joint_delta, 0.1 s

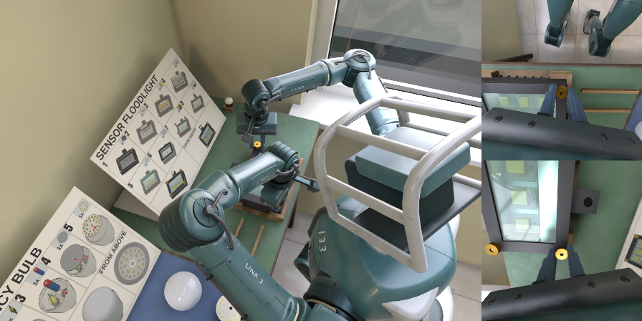R joints 92 51 -86 109 -87 95 -60, 434 -214 846, 0 0 -100, 88 47 0, 21. L joints 126 -3 -110 110 -59 61 98, 283 -72 847, 0 0 -100, 1 100 0, 20. Torso joints 242. Base. Camera 77 351 1721, 34 -46 -82, -84 -54 -5

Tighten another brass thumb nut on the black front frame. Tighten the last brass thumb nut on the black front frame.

R498500500501499500785494 L458514529501457537241494 T501 B500500500
